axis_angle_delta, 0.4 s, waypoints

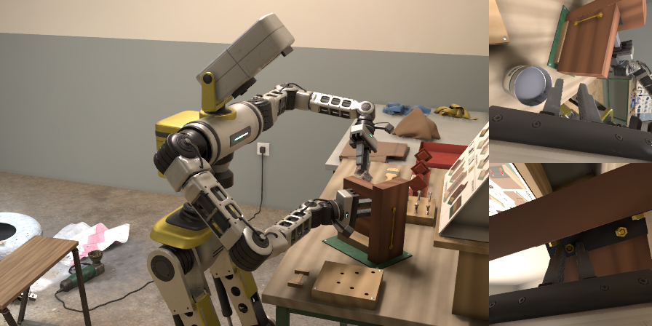R 452 180 968, 66 75 -3, -9 4 -100, 18. L 336 405 1007, 21 -74 -64, -29 -67 68, 24. Base. Camera 880 -1400 1667, -45 83 -33, 88 47 0

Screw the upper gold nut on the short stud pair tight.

right position: 0.3 -0.1 -0.3; rotation: -0.43 -0.90 0.00 43.6
left position: 0.0 0.0 0.0
base: 0.0 0.0 0.0
